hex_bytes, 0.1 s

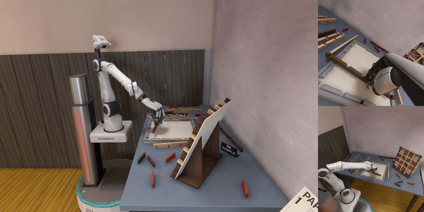R -27 484 1187, 8 100 -1, 98 -8 -16, 4, tips 22 54 176, 33 80 178, 9 79 178, -14 60 80, -31 60 72. Base. Camera 554, -1 29 96, 100 3 0

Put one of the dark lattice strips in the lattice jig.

77777780C7FB801796FFF800800800800800800800800800800800800800800800800800800
